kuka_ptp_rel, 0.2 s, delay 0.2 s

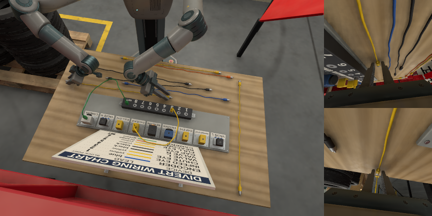R joints 108 44 -130 109 -101 103 -19, 538 -460 881, -12 -70 -71, 99 -16 0, 24. L joints 104 -2 -124 82 -90 99 -25, 646 99 881, 16 69 -71, -97 23 0, 24. Torso joints 632. Base. Camera 1111 37 1773, -40 3 -92, 3 100 2

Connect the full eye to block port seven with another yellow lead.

R: PTP_REL {A1 -0.03, A2 -0.02, A3 0.00, A4 -0.08, A5 0.00, A6 -0.02, A7 -0.06}
L: PTP_REL {A1 -0.03, A2 -0.02, A3 -0.01, A4 -0.09, A5 -0.01, A6 -0.01, A7 -0.07}
